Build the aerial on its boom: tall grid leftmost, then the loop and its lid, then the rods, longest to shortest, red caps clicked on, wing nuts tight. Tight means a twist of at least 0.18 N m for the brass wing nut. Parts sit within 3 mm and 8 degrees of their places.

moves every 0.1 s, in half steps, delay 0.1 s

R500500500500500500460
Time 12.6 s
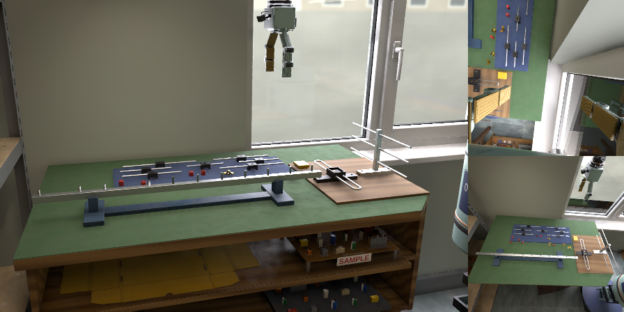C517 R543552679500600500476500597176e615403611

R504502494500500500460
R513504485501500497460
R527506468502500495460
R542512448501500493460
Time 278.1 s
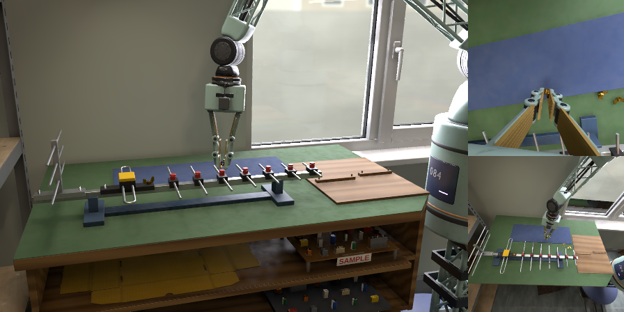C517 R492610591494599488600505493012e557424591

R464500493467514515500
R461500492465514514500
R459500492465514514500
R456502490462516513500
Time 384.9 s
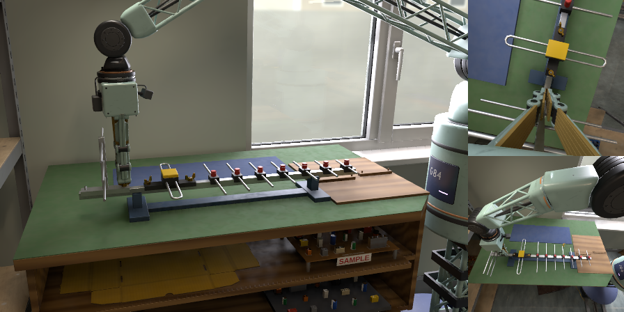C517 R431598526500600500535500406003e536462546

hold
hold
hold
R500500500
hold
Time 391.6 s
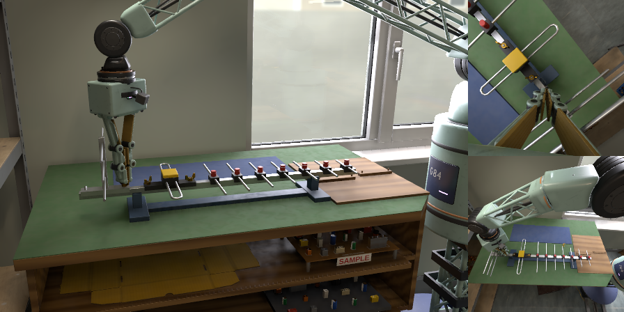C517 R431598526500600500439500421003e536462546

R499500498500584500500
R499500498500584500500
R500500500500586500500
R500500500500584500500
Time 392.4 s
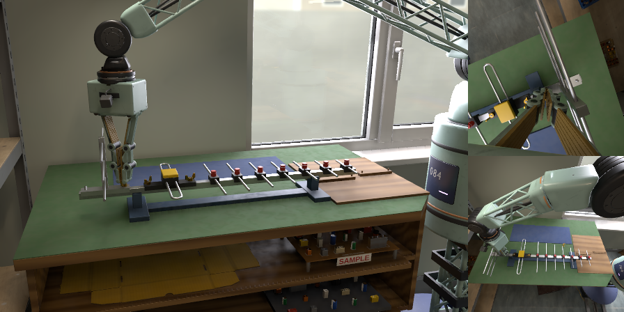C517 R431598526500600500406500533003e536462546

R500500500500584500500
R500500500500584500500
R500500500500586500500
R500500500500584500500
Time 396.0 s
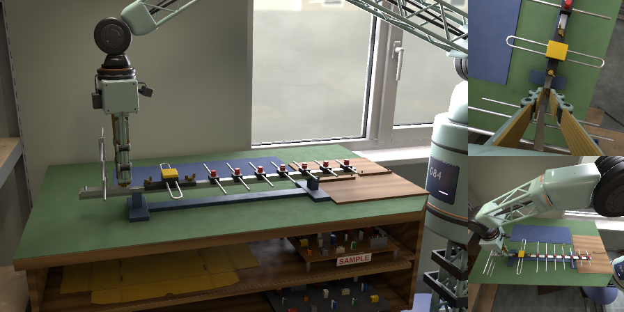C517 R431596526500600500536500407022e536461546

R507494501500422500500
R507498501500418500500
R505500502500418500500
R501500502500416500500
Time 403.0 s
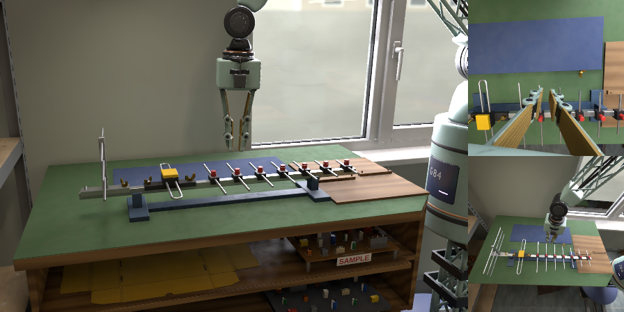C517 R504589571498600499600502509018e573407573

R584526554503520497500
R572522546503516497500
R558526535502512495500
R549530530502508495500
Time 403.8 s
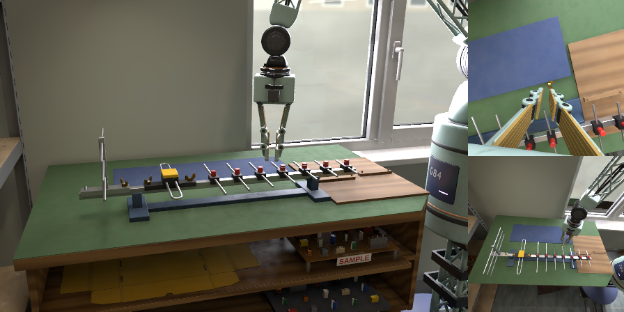C517 R533603589499600499599500487018e574407585

R511508504502502499500
R503506501
hold
R500502500
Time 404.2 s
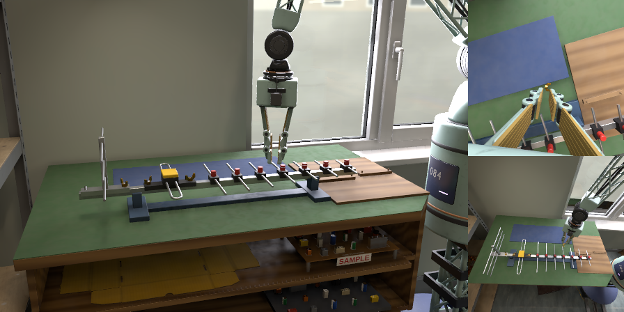C517 R534604590500600500599500485018e572408586

hold
hold
R500506500
R500516500
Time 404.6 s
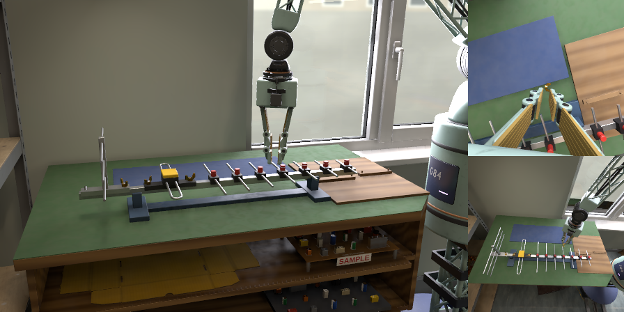C517 R534605590500600500599500485018e572408586

R500532500500498500500
R500540500
R500540500500498500500
R500534500
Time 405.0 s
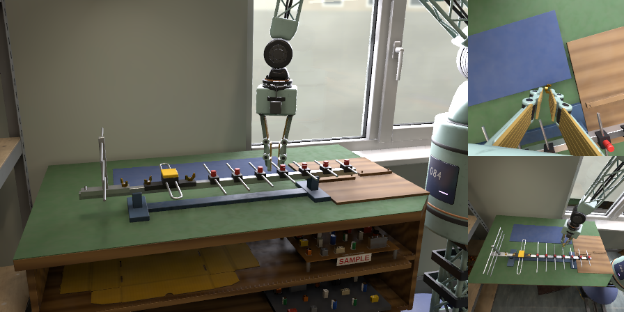C517 R534612590500600500599500486018e568413586

R500522500
R500514500
hold
R500502500
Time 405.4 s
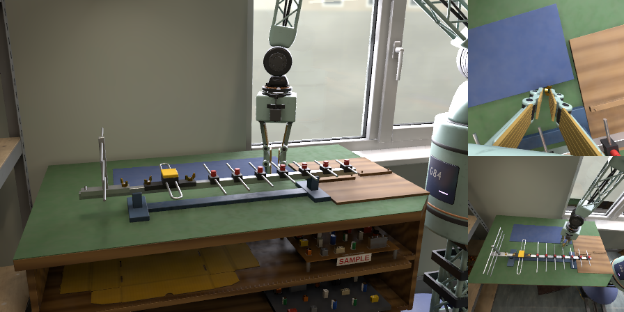C517 R534616590500600500599500487018e563417587

hold
hold
R500500500500500500482
hold
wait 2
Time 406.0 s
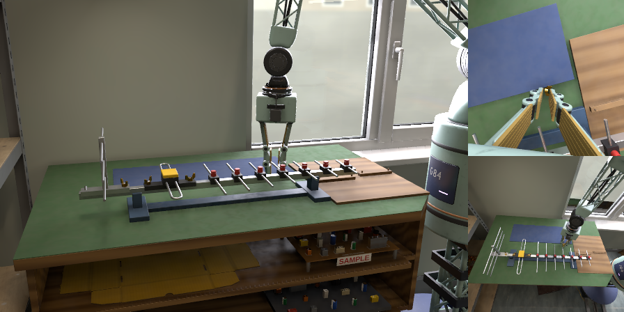C517 R534616590500600500599500487016e563417587

hold
hold
R500494500
R500486500
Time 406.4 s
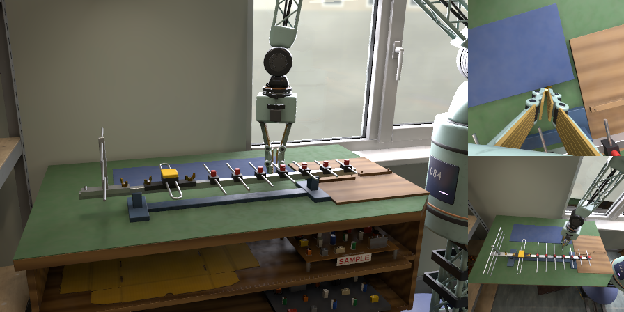C517 R534616590500600500599500487007e563417587

R495472503
R486460509
R475464518
R461484529
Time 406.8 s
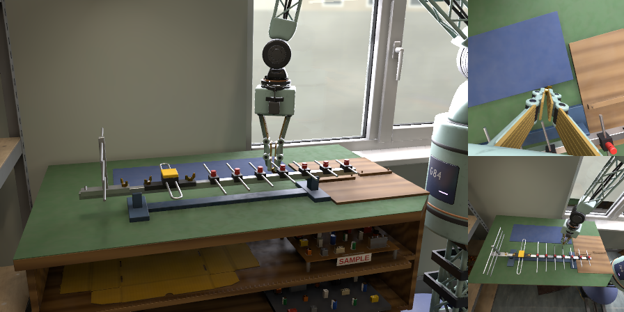C517 R532609591500600500599500487007e567413587

R456510529
R466526522
R482528513
R494524505
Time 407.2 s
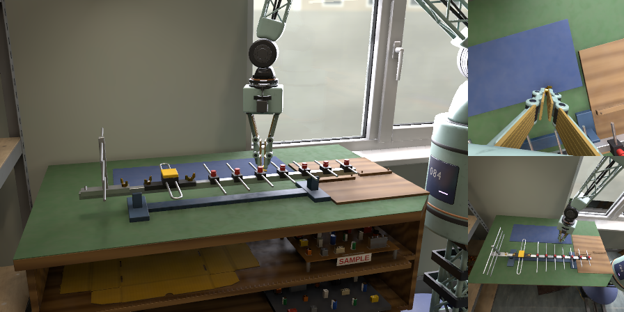C517 R525611596501600499599499487007e565416591

R498514501
hold
R502500499
hold
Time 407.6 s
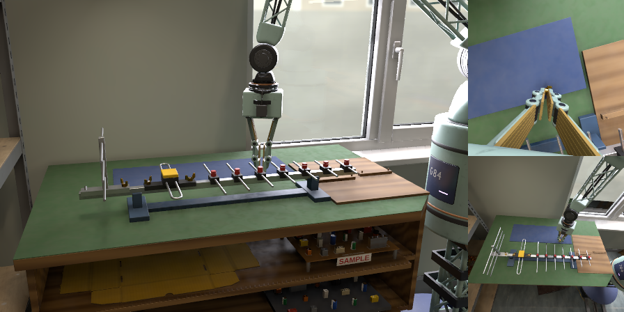C517 R524614596500600500599500487007e563418591

hold
R500500500500500500515
hold
hold
hold
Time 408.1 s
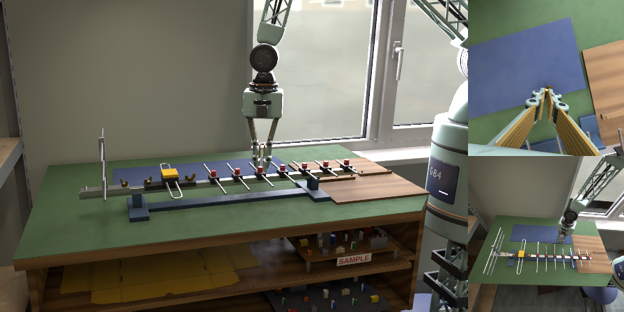C517 R525614596500600500599500487011e563418591

hold
hold
R500494500
R500482500
R501470502500498500500
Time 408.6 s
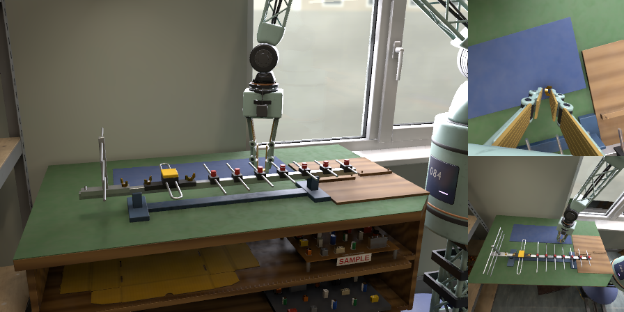C517 R524614596500600500599500487022e563418591

R503468503500494500500
R503476503500482500500
R501486502500466500500
R501492502499452498500
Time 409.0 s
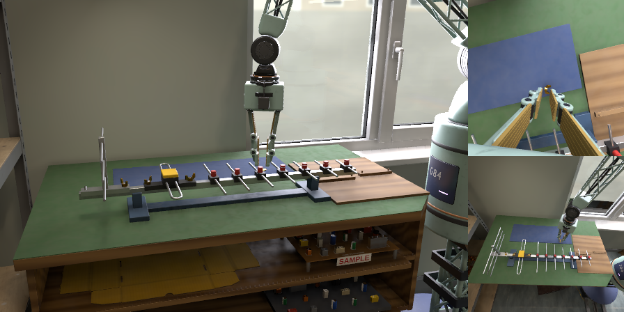C517 R525608597499600500600501493022e567413591

R501496502499440498500
R501496502500434500500
R503494501500432500500
R503494503500432500500
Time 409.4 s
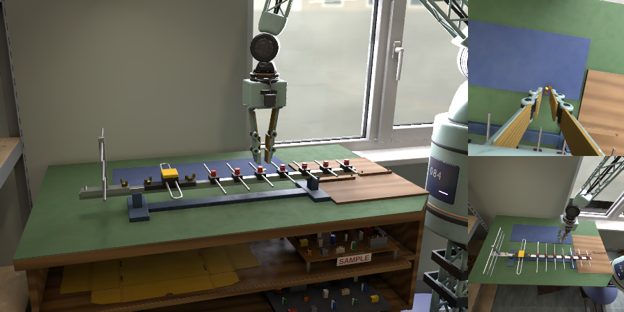C517 R525606597500600500594500534022e568412591

R503496503500432500500
R503496503500434500500
R503496501502434499500
R501496502502436499500
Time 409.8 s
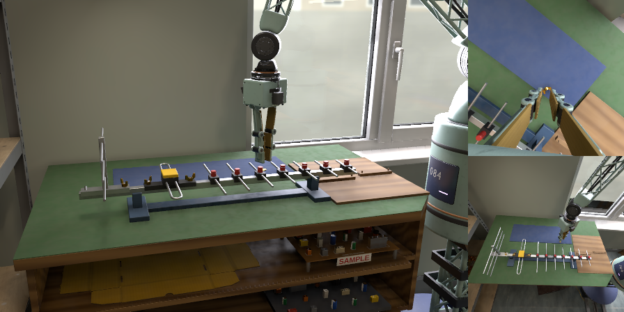C517 R526605597500600500566500575022e570411591

R501498502500442500500
R502498504500450500500
R502498504500460500500
R500498500500472500500
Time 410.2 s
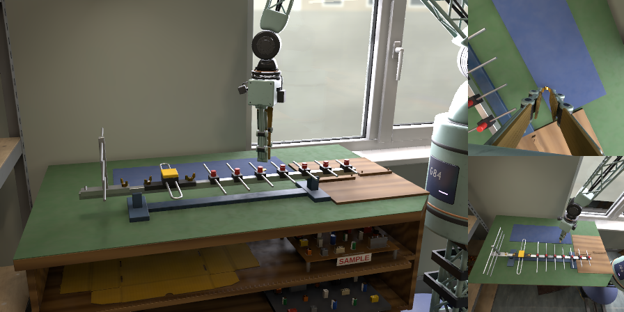C517 R526605598500600500529500596022e570411591

R500498500500482500500
R500500500500490500500
R500504500
hold
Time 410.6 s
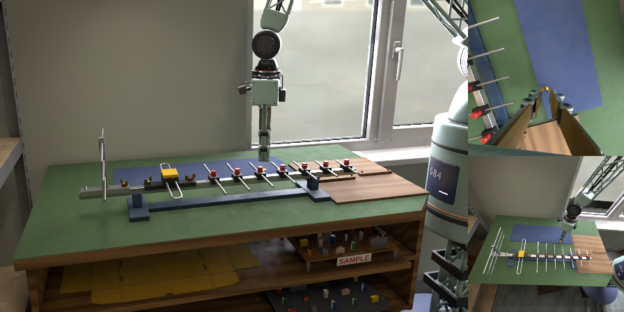C517 R526605598500600500513500599022e570411591

R500502500
hold
hold
R500500500500500500523
hold
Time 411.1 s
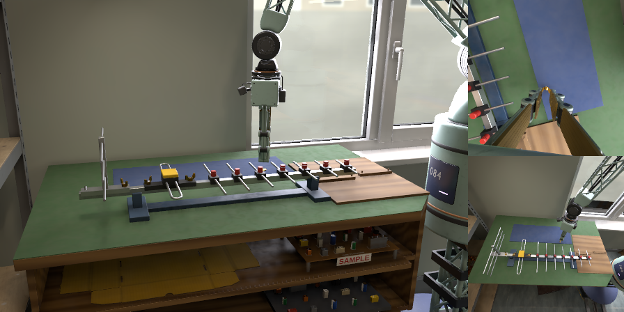C517 R526605598500600500513500599022e570411591

hold
hold
R500502500
R502508499
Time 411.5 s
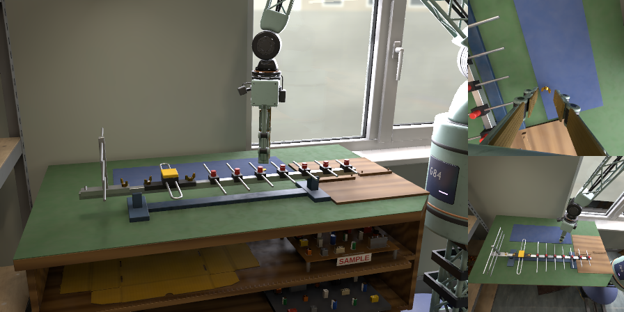C517 R526605598500600500513500599045e570411591

R504516500
R508530498500498500500
R509540500
R504542500
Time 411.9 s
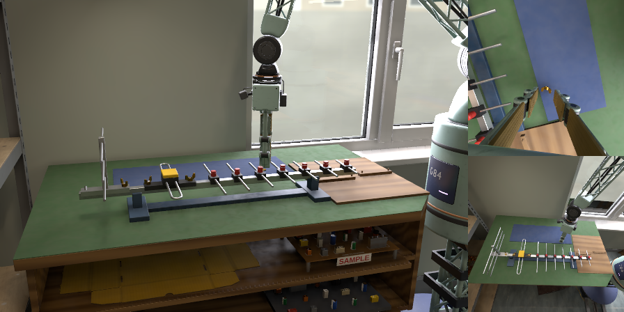C517 R527608598500600500513500599045e568413592

R503534501
R502524499
R502514499
R500506500
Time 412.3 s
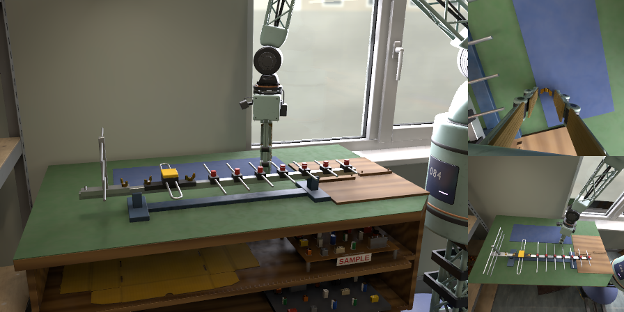C517 R528616598500600500512500599045e563419593

hold
hold
R500504500500500500490
R500504500500500500490
R500504500500500500490
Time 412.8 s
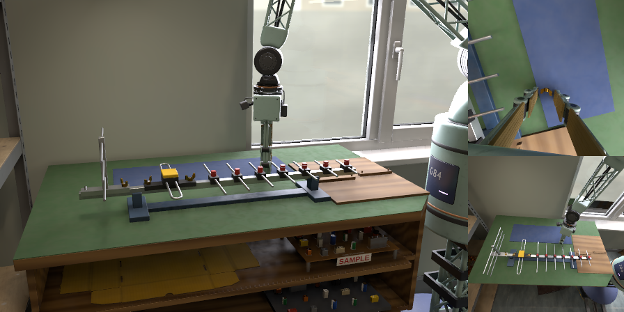C517 R528616598500600500512500599045e562419592

R500504500500500500490
R500502500500500500465
hold
hold
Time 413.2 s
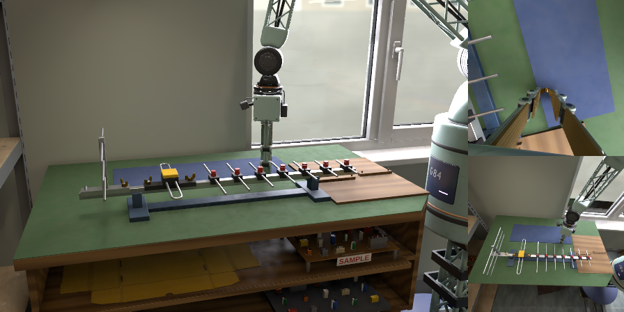C517 R528616598500600500512500599030e562419593

hold
R498496501
R498484501
R496472502501498497500
R494466501503496492500
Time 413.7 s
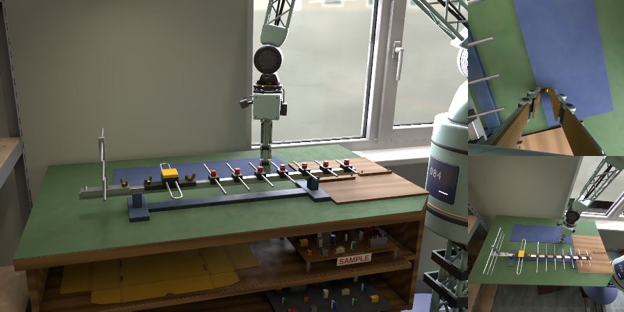C517 R528614598500600500512500599030e563418592

R485474500506490480500
R477488502513484466500
R469498503517478455500
R463502506517476450500
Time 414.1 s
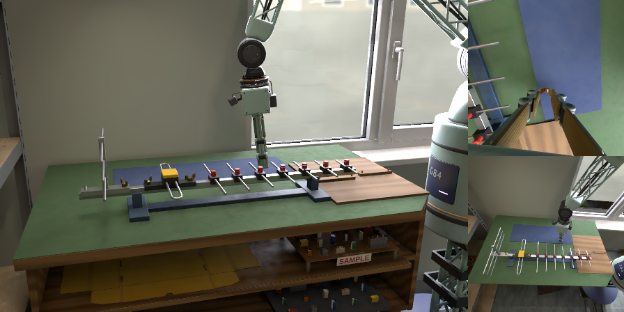C517 R524610598517598506503494600030e562418589

R463502506514476449500
R465504505512478450500
R466504502512478450500
R467504504511480451500
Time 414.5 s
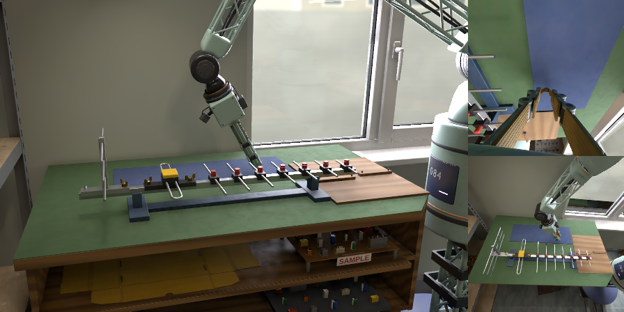C517 R518609599545588517486489598030e546438582

R469506503508482450500
R470506503506482451500
R473508504505484454500
R477508502504486456500
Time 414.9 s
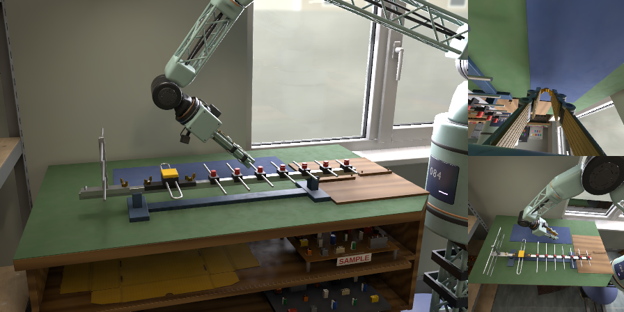C517 R510610600571565528468494595030e532465576

R481516502504490465500
R487524501504492476500
R495528503503496488500
R498524501
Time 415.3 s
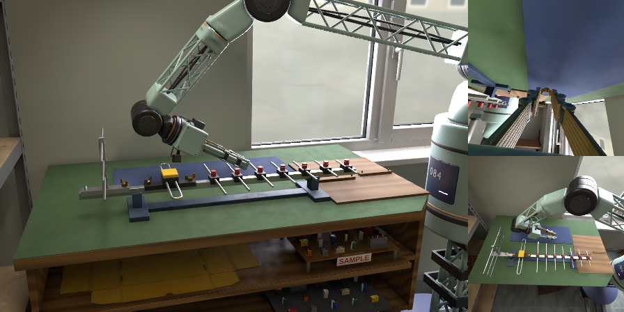C517 R506612601581549533462500593030e524489573

R500516500
hold
hold
R500500500498500501511
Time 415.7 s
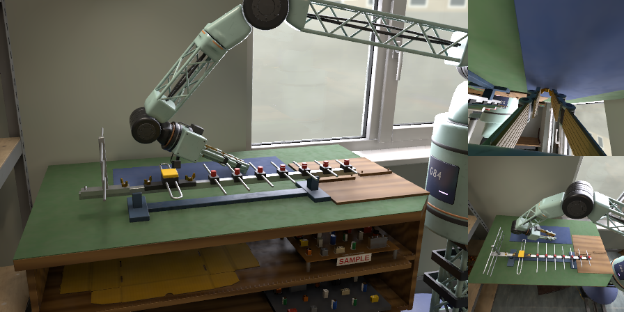C517 R506616601581547534461500592030e522494573

hold
R500502500500500500500
hold
R500500500
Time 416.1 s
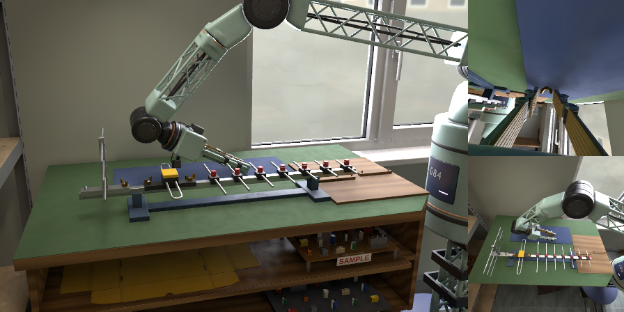C517 R506616601581547534461500592041e522494573

R500490500
R500478500
R500462500
R500454500
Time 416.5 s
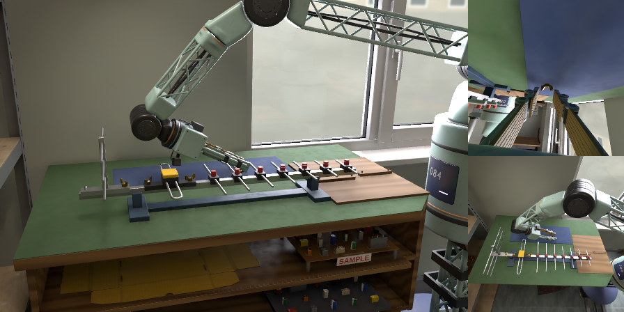C517 R506614601581547534461500592041e523492573

R502458499504504509500
R500470500507512521500
R501482502511520534500
R500492504516526545500
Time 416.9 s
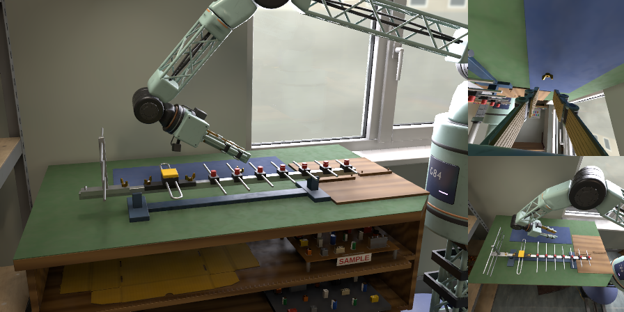C517 R507606601579552533464495593041e526481573

R503496503517530552500
R500498500514534555500
R501498502513538556500
R501496502510540555500
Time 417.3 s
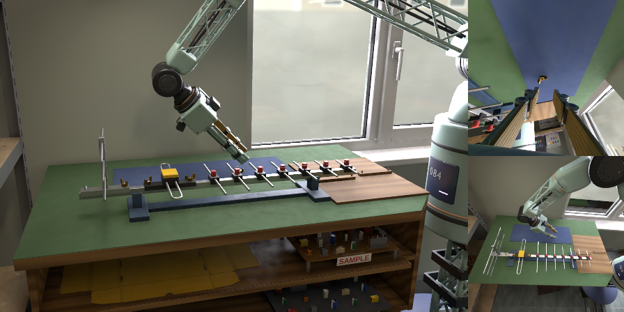C517 R507605601561575525495472596041e535458577

R501496502506542552500
R501496502502546552500
R501496502497548550500
R502496504496546548500
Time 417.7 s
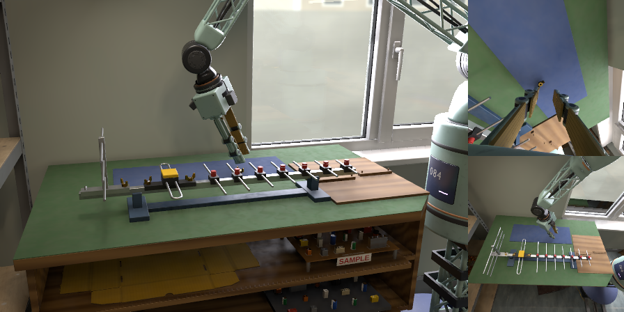C517 R507605602536592515535472589041e548436583

R499496503493544543500
R501498502491540537500
R499498503491534528500
R501500502493526523500
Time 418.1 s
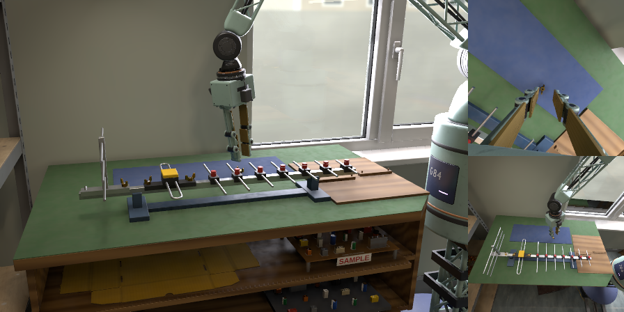C517 R508605602510599504567490574041e560421590

R498500501494518516500
R500498500496510511500
R498500501497504503500
R500504500
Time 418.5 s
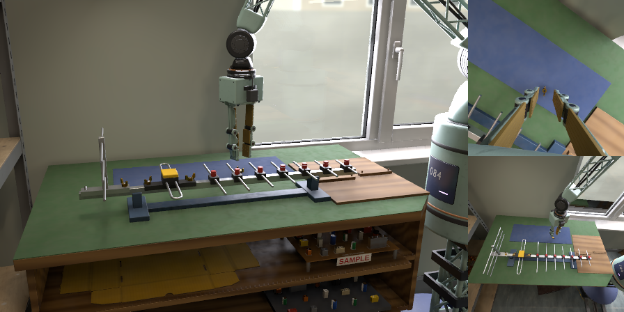C517 R508604602500600500576500565041e564417593

hold
R499502498500500500500
hold
hold
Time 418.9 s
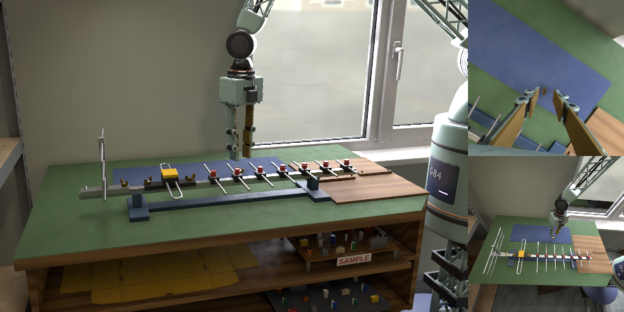C517 R508605602500600500576500565041e564417593

R502500499500500500479
hold
R500500500
hold
hold
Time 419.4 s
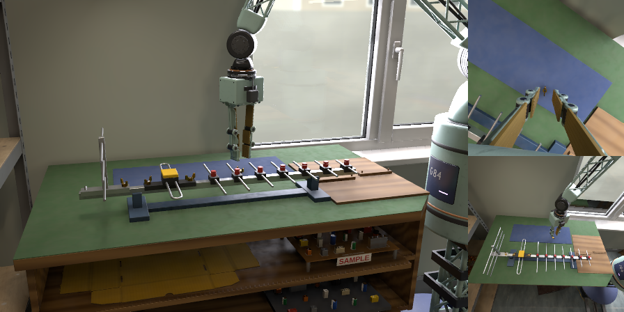C517 R508605602500600500576500565031e564417593

hold
hold
R499508498500498500500
R497520497
R495532498500496500500
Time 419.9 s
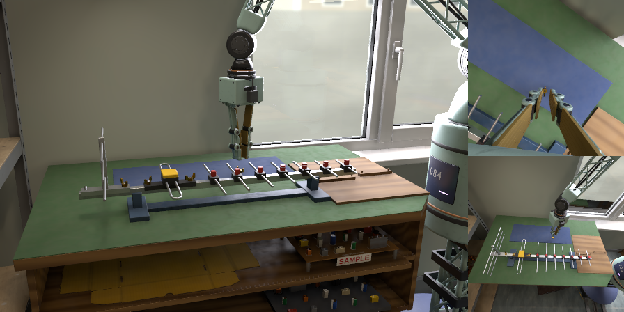C517 R508605602500600500575500566020e564417593

R495538498500496500500
R497534497
R497524499
R500510500
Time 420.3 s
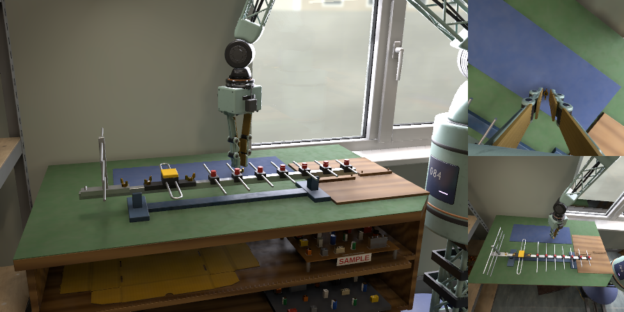C517 R507613602500600500574500567020e559423593

hold
hold
hold
R500500500500500500480
hold
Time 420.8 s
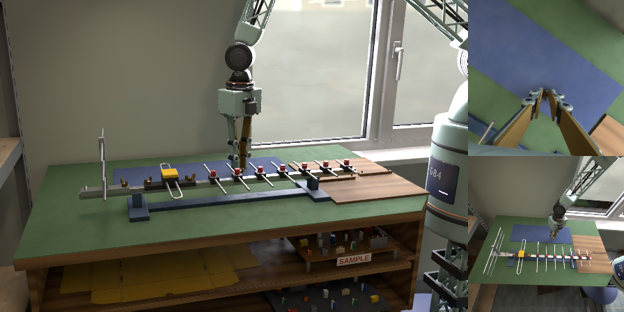C517 R507614602500600500574500567020e558424593

hold
hold
hold
hold
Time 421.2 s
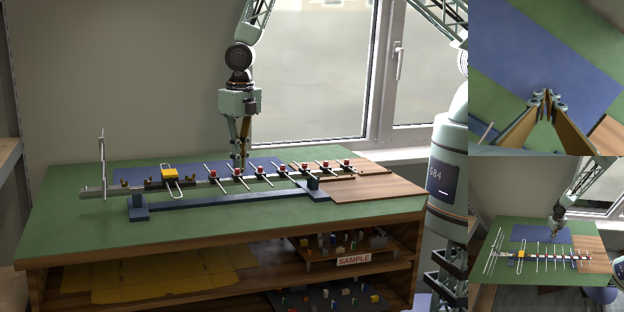C517 R507614602500600500574500567003e558424593

hold
R500492500
R500482500
R500470500
R500462500
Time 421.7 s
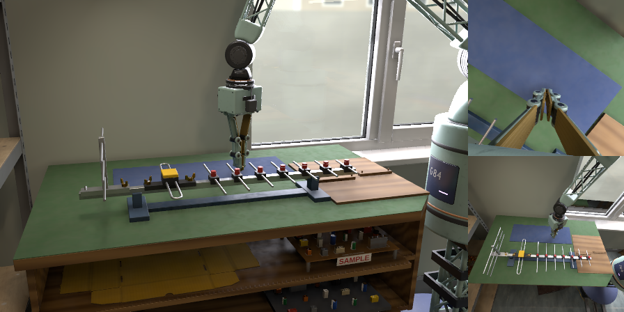C517 R507611602500600500574500567003e559422593

R500466500
R500476500
R500490500
hold
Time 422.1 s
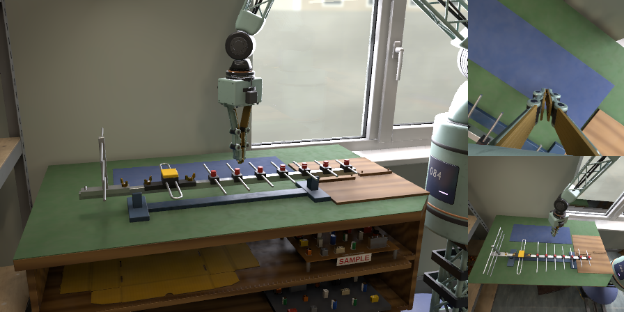C517 R507605602500600500574500567003e563418593

hold
hold
hold
R500492500e500492500
R500478500e500478500
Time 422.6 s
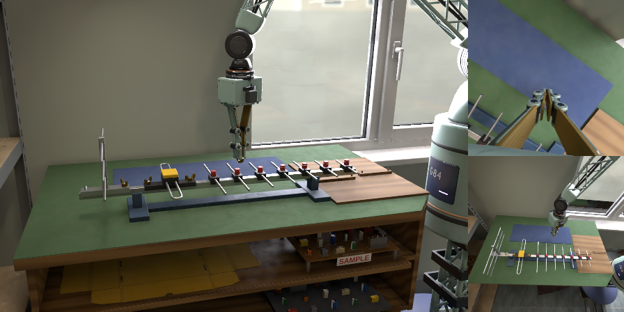C517 R507605602500600500574500567003e564417593

R500460500e502462499
R500450500e504452498
R500446500e504450500
R500452500e502454499
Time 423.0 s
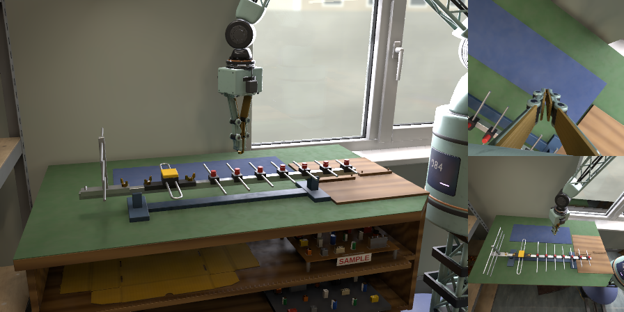C517 R507596602500600500574500567003e564410593

R500462500e498460501
R500476500e489470501
hold
hold
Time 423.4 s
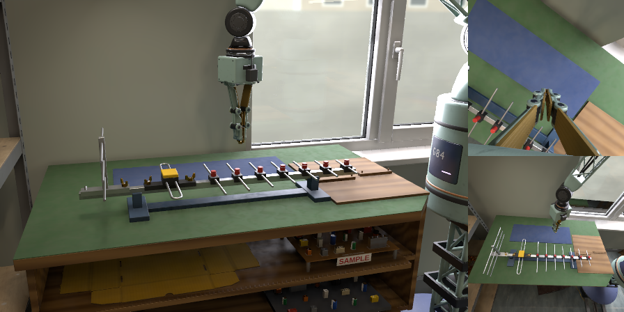C517 R507589602500600500574500567003e564402593

hold
hold
hold
B500498500
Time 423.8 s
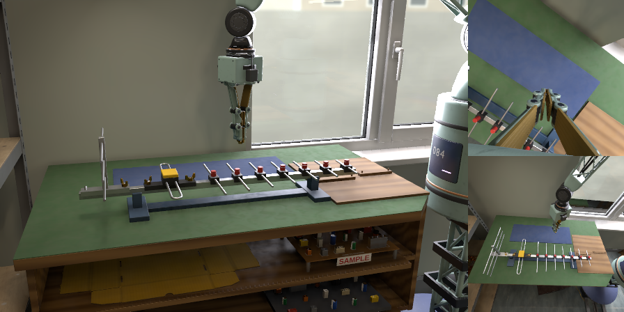C517 R507589602500600500574500567003e563401593

B500488500
B501474500
B501464500
B501466500
